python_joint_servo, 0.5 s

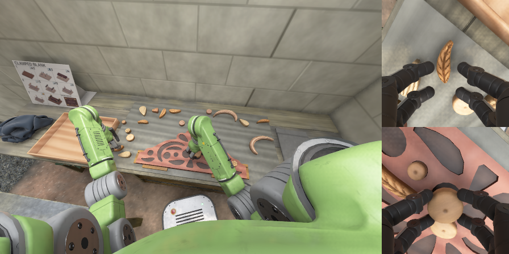R joints -18 -46 79 81 118 150 29, 361 -106 75, 0 0 -100, -29 96 0, 28, tips 19 -22 146, 18 22 146, -18 23 146, -18 -23 146. L joints 18 -4 63 51 124 142 -58, 509 337 72, 0 0 -100, 97 26 0, 28, tips 18 22 147, 18 -22 146, -18 -22 146, -18 22 146. Torso joints 710. Base. Camera 102 -14 725, 55 -12 -83, -21 -98 0
right.servo_j([-0.312, -0.805, 1.376, 1.412, 2.063, 2.622, 0.505])
right.gripper.move(0.028)
right.move_thumb(0.019, -0.022, 0.146)
right.move_index(0.018, 0.022, 0.146)
right.move_middle(-0.018, 0.023, 0.146)
right.move_ring(-0.018, -0.023, 0.146)
left.servo_j([0.312, -0.076, 1.104, 0.896, 2.169, 2.481, -1.020])
left.gripper.move(0.028)
left.move_thumb(0.018, 0.022, 0.147)
left.move_index(0.018, -0.022, 0.146)
left.move_middle(-0.018, -0.022, 0.146)
left.move_ring(-0.018, 0.022, 0.146)
torso.move(0.710)
base.move(0.000, 0.000, 0.000)

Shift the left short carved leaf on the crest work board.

right.servo_j([-0.314, -0.783, 1.303, 1.441, 2.109, 2.560, 0.508])
right.gripper.move(0.014)
right.move_thumb(0.018, -0.011, 0.142)
right.move_index(0.018, 0.007, 0.141)
right.move_middle(-0.018, 0.007, 0.140)
right.move_ring(-0.018, -0.008, 0.141)
left.servo_j([0.312, -0.076, 1.033, 0.933, 2.220, 2.413, -0.969])
